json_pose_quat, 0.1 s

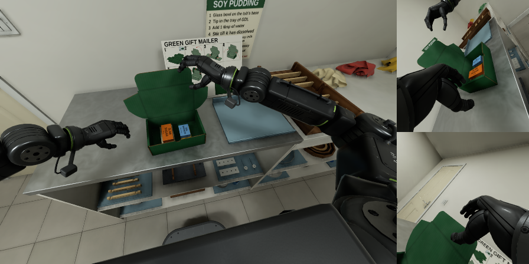R 525 -64 292, 45 69 -57, 38 43 82, 46, tips 13 10 104, 18 69 105, 3 69 105, -11 69 102, -23 71 91. L 446 187 138, 29 -14 -95, -47 84 -27, 40, tips 13 -13 104, 18 -65 105, 3 -65 105, -10 -66 102, -23 -67 92. Base. Head -12 52. Camera 126 -15 533, 60 -13 -79, -21 -98 0
{"right": {"position": [0.525, -0.064, 0.292], "rotation": [0.115, 0.291, 0.836, 0.450], "gripper": 0.046, "thumb": [0.013, 0.010, 0.104], "index": [0.018, 0.069, 0.105], "middle": [0.003, 0.069, 0.105], "ring": [-0.011, 0.069, 0.102], "little": [-0.023, 0.071, 0.091]}, "left": {"position": [0.446, 0.187, 0.138], "rotation": [0.125, -0.262, 0.951, -0.105], "gripper": 0.040, "thumb": [0.013, -0.013, 0.104], "index": [0.018, -0.065, 0.105], "middle": [0.003, -0.065, 0.105], "ring": [-0.010, -0.066, 0.102], "little": [-0.023, -0.067, 0.092]}, "base": [0.000, 0.000, 0.000], "head": [-0.209, 0.906]}

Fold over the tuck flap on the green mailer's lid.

{"right": {"position": [0.562, -0.063, 0.323], "rotation": [0.170, 0.346, 0.742, 0.548], "index": [0.018, 0.068, 0.105]}, "left": {"index": [0.018, -0.066, 0.105], "middle": [0.003, -0.066, 0.105]}}
